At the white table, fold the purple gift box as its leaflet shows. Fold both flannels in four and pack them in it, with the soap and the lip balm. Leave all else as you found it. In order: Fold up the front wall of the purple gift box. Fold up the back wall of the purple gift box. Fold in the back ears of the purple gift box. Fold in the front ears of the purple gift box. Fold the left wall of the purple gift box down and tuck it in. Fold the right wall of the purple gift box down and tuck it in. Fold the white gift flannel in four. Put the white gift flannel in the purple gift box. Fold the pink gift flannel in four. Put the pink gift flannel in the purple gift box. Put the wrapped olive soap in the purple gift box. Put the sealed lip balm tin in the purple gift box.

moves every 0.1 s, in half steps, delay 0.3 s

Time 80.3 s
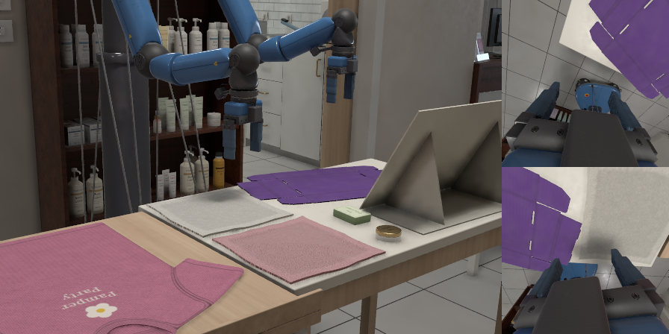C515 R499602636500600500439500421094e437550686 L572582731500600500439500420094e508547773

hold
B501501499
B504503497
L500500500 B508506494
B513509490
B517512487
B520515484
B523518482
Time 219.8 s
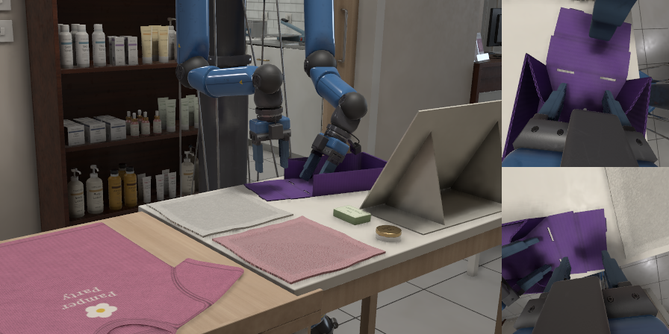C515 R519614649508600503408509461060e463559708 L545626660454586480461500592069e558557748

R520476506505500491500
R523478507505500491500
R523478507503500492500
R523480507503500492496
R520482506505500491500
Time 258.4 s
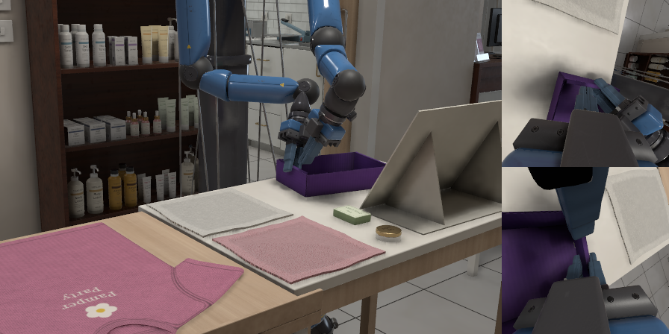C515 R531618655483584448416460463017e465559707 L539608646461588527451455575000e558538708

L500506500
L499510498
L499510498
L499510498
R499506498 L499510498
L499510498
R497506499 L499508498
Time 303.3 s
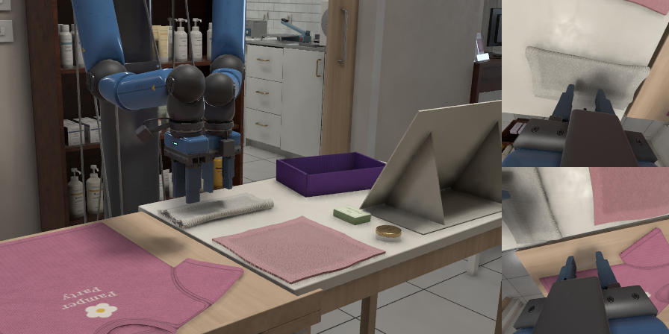C515 R472606560500600500559500419039e421555621 L485616607500600500419500441042e488557687

L500500500500500500503
L500508500
L500516500
L500522500
L502524499
L502526499
L500524500
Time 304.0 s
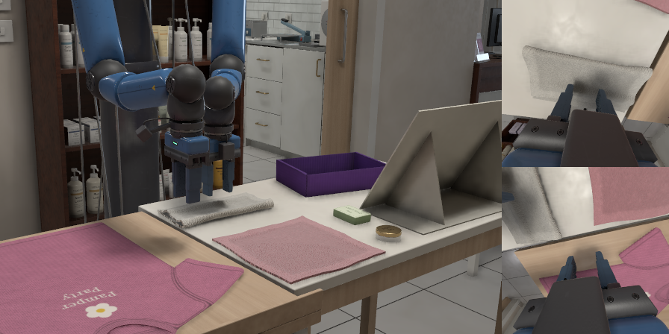C515 R472606560500600500559500419039e421555621 L485618607500600500419500441045e488556687

L500522500
L500518500500500500503
L500514500
L500510500
L500508500
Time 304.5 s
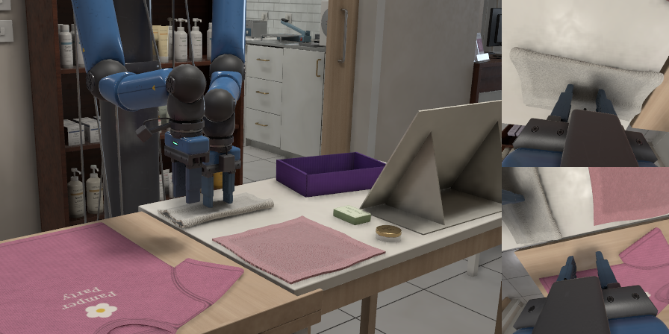C515 R472606560500600500559500419039e421555621 L486625607500600500419500441045e488556686

L500508500500500500497
L500508500
L500508500
L500508500500500500496
hold
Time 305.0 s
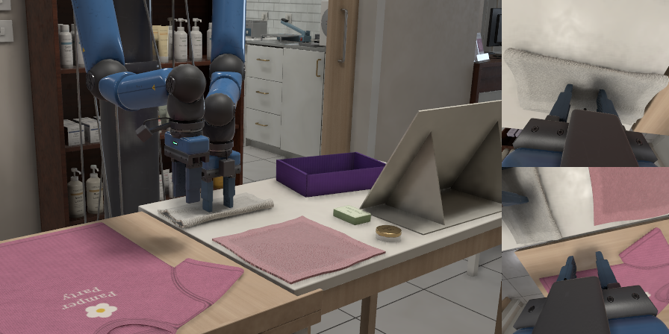C515 R472606560500600500559500419039e421555621 L486627607500600500419500441048e488556685

L501506502500500500503
hold
hold
hold
hold
hold
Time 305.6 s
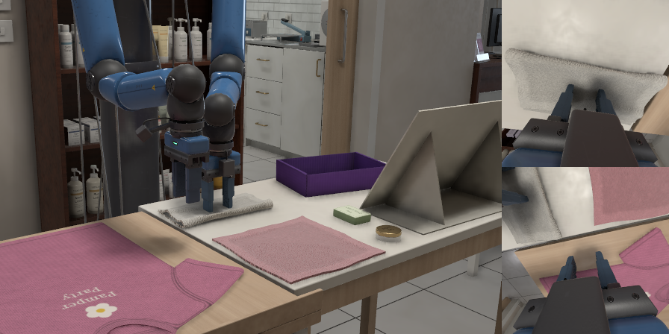C515 R471606560500600500559500419039e421555621 L485627606500600500419500441044e488556685

hold
L501508502500500500490
hold
hold
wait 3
L500506504502500499490
